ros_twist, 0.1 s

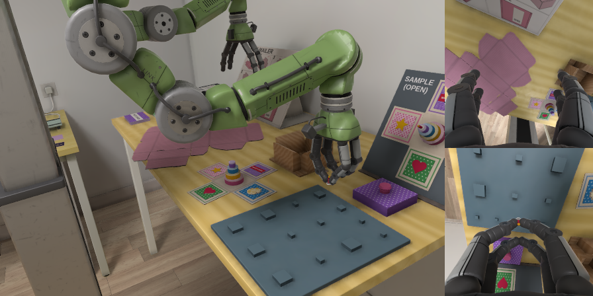R 449 -294 106, 1 0 -100, -13 99 0, 0, tips 18 -8 147, 18 8 147, -18 5 146, -18 -5 145. L 575 272 249, 0 0 -100, 31 -95 0, 126, tips 18 74 147, 18 -74 147, -18 -74 147, -18 74 147. Base. Camera -50 -779 476, 40 83 -39, 87 -48 -10

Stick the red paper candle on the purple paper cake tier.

right_twist: {linear: {x: -0.063, y: 0.230, z: -0.001}, angular: {x: 0.00, y: 0.00, z: 0.00}}
right_gripper: {position: 0.000}
right_thumb: {thumb_x: 0.000, thumb_y: 0.000, thumb_z: 0.000}
right_index: {index_x: 0.000, index_y: 0.000, index_z: 0.000}
right_middle: {middle_x: 0.000, middle_y: 0.000, middle_z: 0.000}
right_ring: {ring_x: 0.000, ring_y: 0.000, ring_z: 0.000}
left_twist: {linear: {x: 0.000, y: 0.000, z: 0.000}, angular: {x: 0.00, y: 0.00, z: 0.00}}
left_gripper: {position: 0.126}
left_thumb: {thumb_x: 0.000, thumb_y: 0.000, thumb_z: 0.000}
left_index: {index_x: 0.000, index_y: 0.000, index_z: 0.000}
left_middle: {middle_x: 0.000, middle_y: 0.000, middle_z: 0.000}
left_ring: {ring_x: 0.000, ring_y: 0.000, ring_z: 0.000}
cmd_vel: {linear: {x: 0.000, y: 0.000}, angular: {z: 0.00}}
